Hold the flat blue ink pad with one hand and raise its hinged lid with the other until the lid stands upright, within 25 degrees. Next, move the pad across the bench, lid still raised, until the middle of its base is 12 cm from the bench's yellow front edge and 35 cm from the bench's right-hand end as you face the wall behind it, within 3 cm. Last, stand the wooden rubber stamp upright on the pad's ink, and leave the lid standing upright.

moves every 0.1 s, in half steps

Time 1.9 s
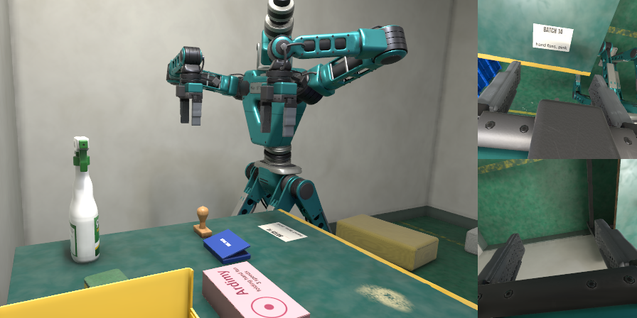C509 R459520550500600500548500412094e437475619 L525520487500600500452500588094e598459497

L500500500500500500460
R502508498498504494500 L500506494496506502460
R508524496496512486500 L498518488488514504460
R512536492494520480500 L496528482482520504460
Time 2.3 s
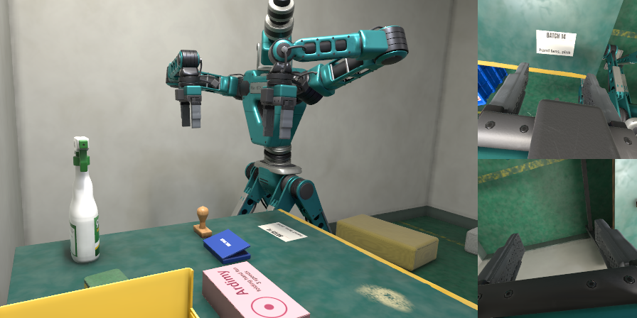C509 R461524549507600498542495409094e436477620 L525523485498600494458505591069e598459498

R514542490493522476500 L496532478478524506460
R514542490493524474500 L493534474476526507461
R514542490491524472500 L493534476476526507500
R514544490491524472500 L493534476476526507500
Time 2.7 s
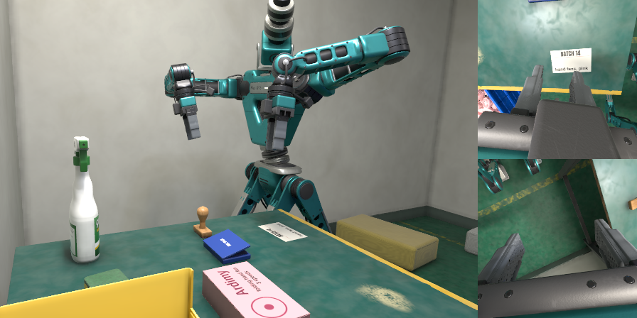C509 R464533547526596489523483404094e434487624 L524531479490597478476520595033e600459499

R514544490491524474500 L493532476476526507500
R514542488491524474500 L494532478476526509500
R512542488491524474500 L494532478476526509500
R512542488491524474500 L494532478476526507500
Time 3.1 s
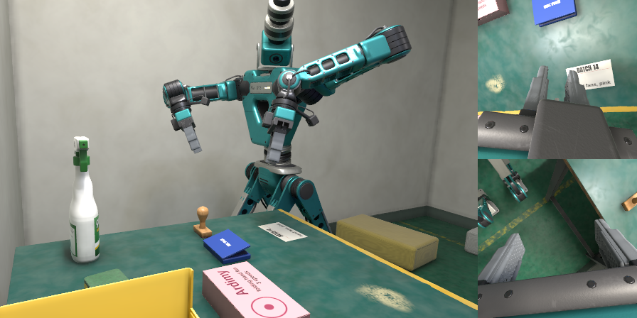C509 R467543544541588477500475403094e433499629 L522538474479591463494536593026e601458500

R512542488493524474500 L493532476476526507500
R514540488493524472500 L494532478476528507500
R512540488491524472500 L494530478476528507500
R510542488491524474500 L494530480476526507500
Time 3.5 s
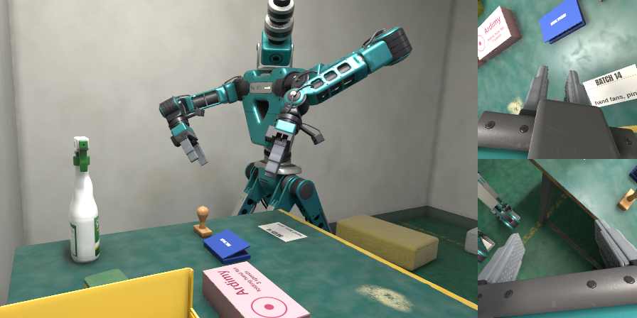C509 R469552541553576463477472407094e434510634 L521545469466582453511553584026e601459499

R510540488491524474500 L492530478476526507500
R512540488491524474500 L492530478476526509500
R510542488491524474500 L492530480476526509500
R508540488491524474500 L492530480476526507500
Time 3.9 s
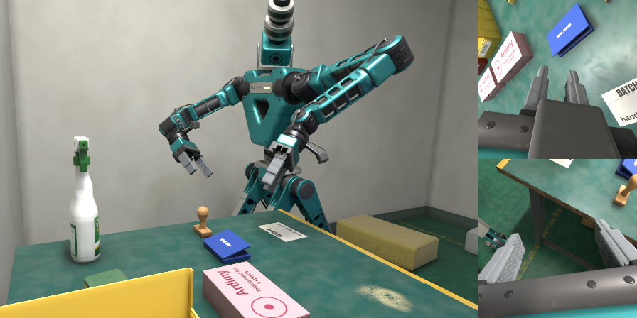C509 R472561539559562448454473415094e438522640 L519552465451570448523567570026e602465498

R508540488491524474500 L492530480476526507500
R510540488491524474500 L494530480476526507500
R508540488493524474500 L494530482474528507500
R508538488493524472500 L492530482474528507500
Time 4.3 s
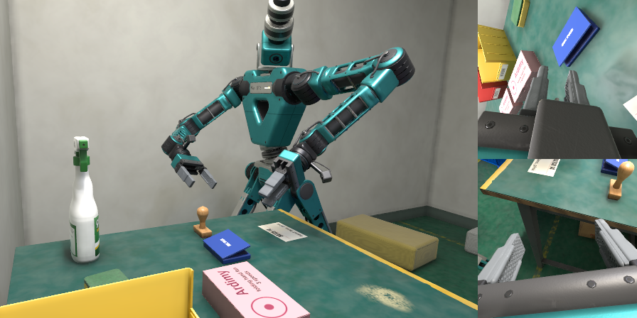C509 R473570536559547434435480427094e444533644 L517559461437558448532580551026e603473496

R508540488491524472500 L492530482476526507500
R506536490491522476500 L492530482476526507500
R504528492494518482500 L494530484476528507500
R502518494498512490500 L494526486478524506500
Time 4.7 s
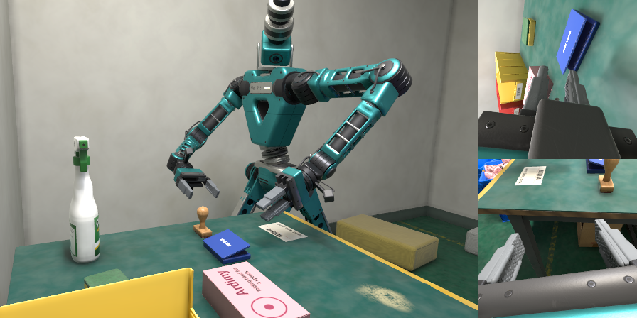C509 R475577534555534424422489439094e453543647 L516566457425546453536589529026e600481493

R502508498500504496500 L494522490482520506500
L496514494490514502500
L500506498496506500500
hold
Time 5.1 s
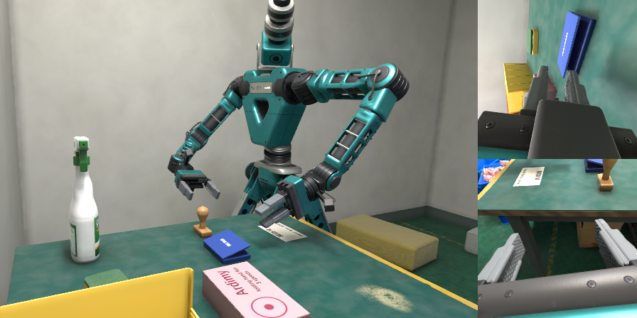C509 R475577534555533423421489439094e454544647 L515568456420541456536591519026e598484491

hold
L496502500
L484516498
L470532497
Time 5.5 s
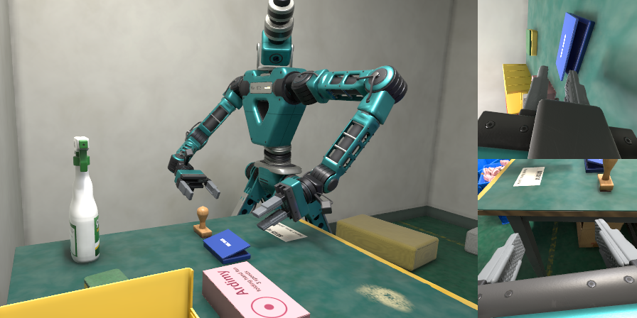C509 R475577534555533423421489439094e454544647 L513571456420541456536591519026e596486490

L458542495
L454540491
L458524487
L466508485
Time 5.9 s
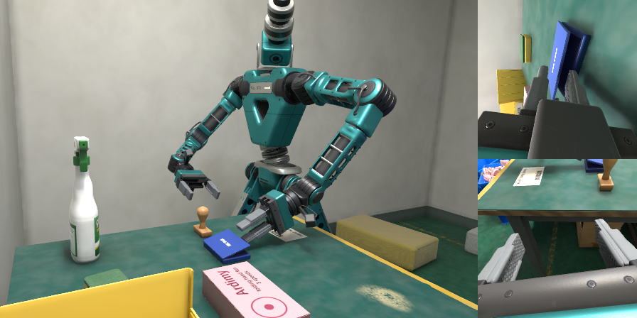C509 R475577534555533423421489439094e454544647 L503578453420541456536591519026e588494487

L474502487
L480500488
L488500494
hold
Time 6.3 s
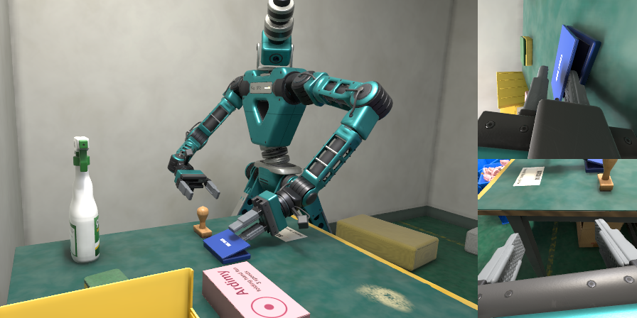C509 R475577534555533423421489439094e454544647 L499578451420541456536591519026e586496486

hold
L500500500500500500474
hold
hold
hold
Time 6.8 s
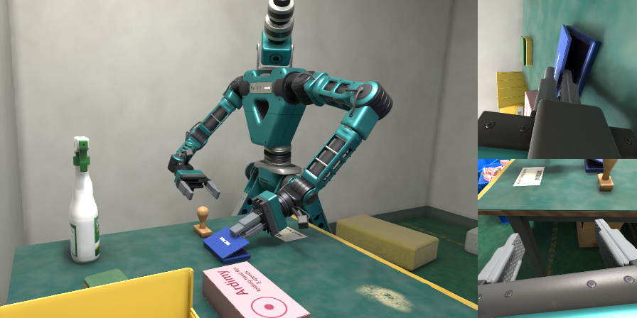C509 R475577534555533423421489439094e454544647 L499578451420541456536591519006e586496486

hold
hold
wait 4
L502502500
hold
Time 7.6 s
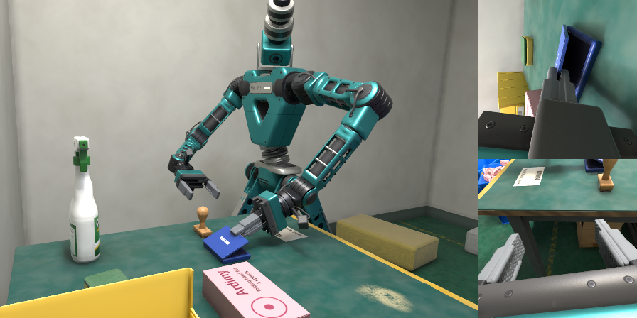C509 R475577534555533423421489439094e454544647 L499578451420540456535592519003e586496486

hold
L520502522
L539502543
L549502559
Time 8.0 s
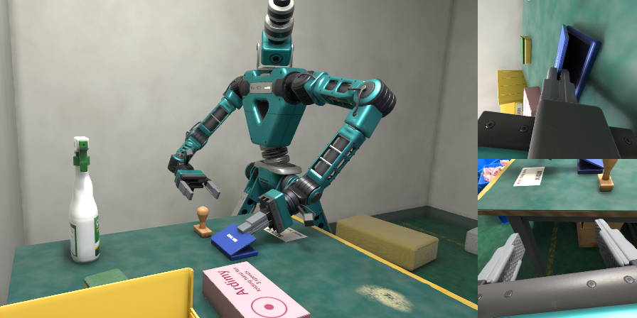C509 R475577534555533423421489439094e454544647 L505578457420540456535592519003e588495487

R500502498500502498500 L547502567
R506508488498504496500 L528502575
R512516478496508492500 L504502582
R515522470496510488500 L482502584
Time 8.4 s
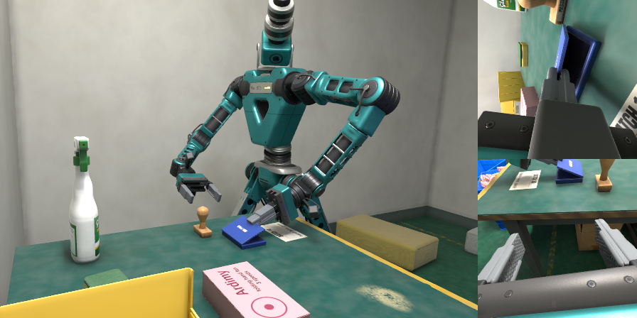C509 R476580530553529420418492443094e457546646 L509578474420540455535592519003e591493488

R519528466498510488500 L470502585
R519528464498512488500 L464502583
R519526464496512488496 L462502581
R519524464498510490500 L460502581e462542493
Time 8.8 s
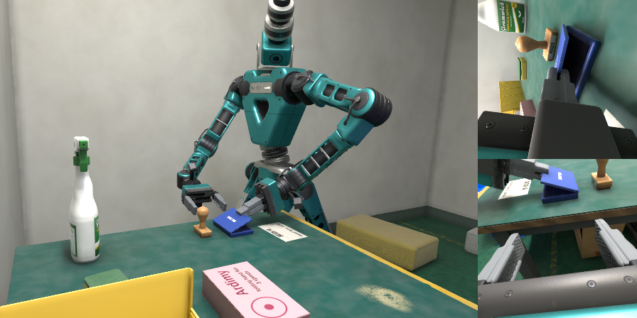C509 R481586522549522416414498450094e466551639 L502578492420540455535592519003e586500487

R519518464498506494500 L462502579e452544493
R517514466 L467502569
R517510468500502498500 L477502553
R515506470 L487502530
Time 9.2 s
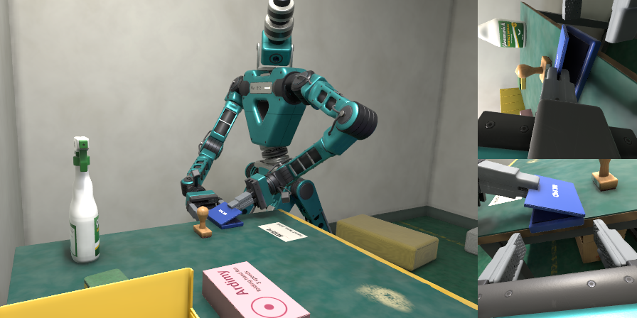C509 R485589515547520414412500452090e472551630 L496578505420540455535592519003e577509486

R514506478
R506504488
hold
hold
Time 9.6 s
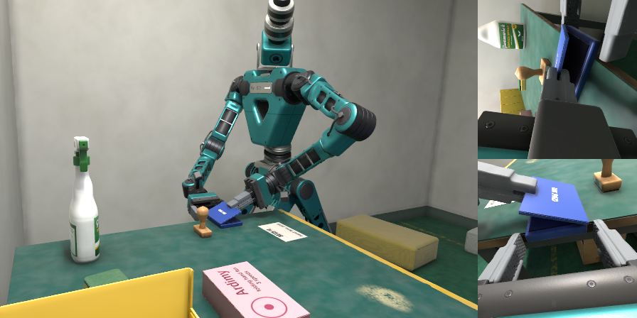C509 R486589512547520414412500452090e474551626 L495578505420540455535592519003e577510486

R500500500500500502476
hold
hold
hold
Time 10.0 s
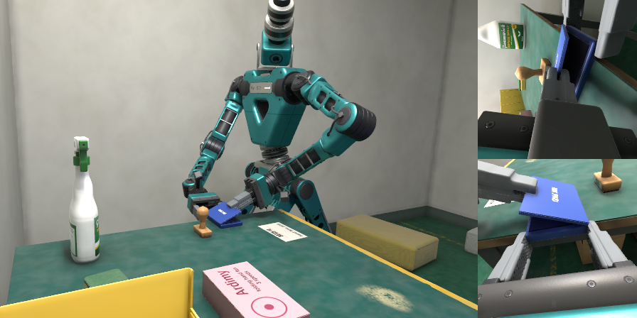C509 R486589512547521414412499452071e474551627 L495578505420540456535592519003e577510486

hold
hold
R500500500500500498494
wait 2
L496496498506502490500
L494490496512502478500
